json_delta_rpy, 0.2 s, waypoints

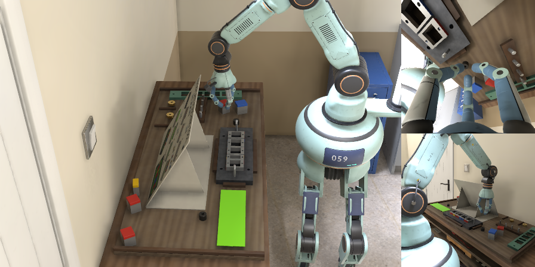R -37 -446 125, -1 8 -100, -91 -42 -2, 18, tips 0 -17 146, 15 8 146, -15 8 146. Base. Camera 1690 -372 1165, -82 -8 -56, -8 100 -3

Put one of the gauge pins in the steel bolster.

{"arm": {"position": {"x": -82.8, "y": -54.2, "z": -19.6}, "rotation": {"roll": -3.2, "pitch": -1.0, "yaw": 28.7}, "thumb": {"thumb_x": 0.0, "thumb_y": -0.7, "thumb_z": 0.5}, "index": {"index_x": 0.7, "index_y": 0.6, "index_z": 0.6}, "middle": {"middle_x": 0.2, "middle_y": 0.5, "middle_z": 0.2}}, "base": {"forward": 0.6, "left": -0.1, "turn_left": 0.0}}
